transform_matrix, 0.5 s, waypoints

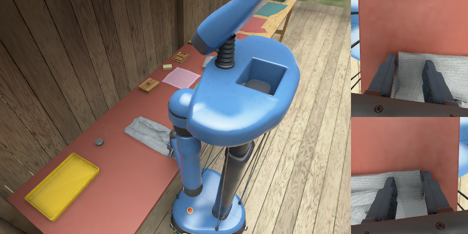R 247 -67 816, 7 0 -100, -100 0 -7, 40. L 248 71 814, 7 0 -100, 100 0 7, 42. Base. Camera -230 745 2055, 39 -57 -73, -85 -53 -3
right matrix: 0.001 -0.998 0.068 0.247 -1.000 -0.001 -0.004 -0.067 0.004 -0.068 -0.998 0.816; gripper: 0.040
left matrix: 0.004 0.997 0.072 0.248 1.000 -0.003 -0.004 0.071 -0.004 0.072 -0.997 0.814; gripper: 0.042
base: 0.000 0.000 0.000

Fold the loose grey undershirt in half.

right matrix: 0.000 -0.998 0.067 0.253 -1.000 0.000 0.002 -0.067 -0.002 -0.067 -0.998 0.815; gripper: 0.025
left matrix: 0.004 0.998 0.066 0.253 1.000 -0.004 0.000 0.071 0.001 0.066 -0.998 0.813; gripper: 0.024
base: 0.000 0.000 0.001
